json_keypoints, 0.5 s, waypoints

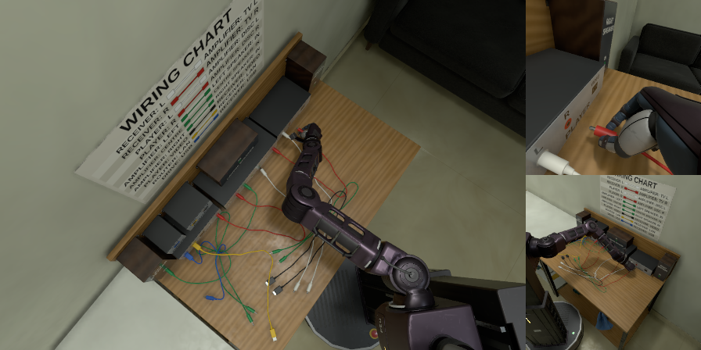R 198 -702 47, 33 -37 -87, -74 -67 0, 2, tips 14 28 105, 13 50 106, 5 37 54, -8 35 49, -18 34 44. Base. Camera 410 -252 1240, -3 -24 -97, -99 14 0
{"arm": {"points": [157.8, -658.0, 151.4, 205.9, -694.7, 47.2, 189.4, -709.7, 47.3], "thumb": [13.6, 28.3, 104.8], "index": [13.1, 49.5, 105.6], "middle": [5.0, 37.0, 54.3], "ring": [-8.2, 34.8, 48.5], "little": [-18.0, 34.3, 44.1]}, "base": [0.0, 0.0, 0.000]}

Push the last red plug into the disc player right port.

{"arm": {"points": [171.4, -670.7, 146.1, 219.9, -707.5, 42.2, 205.4, -721.2, 42.2], "thumb": [13.8, 36.6, 102.5], "index": [14.3, 41.7, 103.2], "middle": [4.9, 36.9, 54.6], "ring": [-8.2, 34.9, 48.3], "little": [-17.8, 34.3, 44.2]}, "base": [0.1, -0.1, 0.000]}
